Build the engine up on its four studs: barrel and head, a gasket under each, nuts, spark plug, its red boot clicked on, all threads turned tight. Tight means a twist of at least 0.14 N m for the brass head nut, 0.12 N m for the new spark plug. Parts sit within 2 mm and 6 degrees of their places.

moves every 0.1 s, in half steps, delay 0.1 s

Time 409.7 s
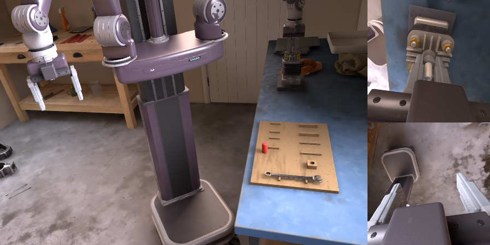C531 R401586444500600501407501462094e419487495 L615632609500600500591500459020e575522587

L498498501500622500500
L498498501500622500500
L498500501500620500500
L498500501500620500500
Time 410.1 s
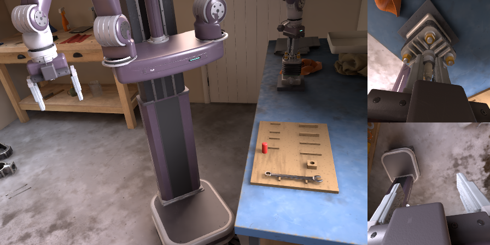C531 R401586444500600501407501462094e419487495 L615632609500600500526500404020e575522587

L497500499500622500500
L497500499500622500500
L497498499498622501500
L498498501500622500500
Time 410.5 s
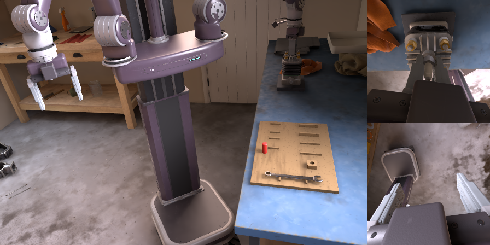C531 R401586444500600501407501462094e419487495 L615632609500600500442500418020e575522587

L498498501500622500500
L498498501500622500500
L498498501500622500500
L498498501500622500500
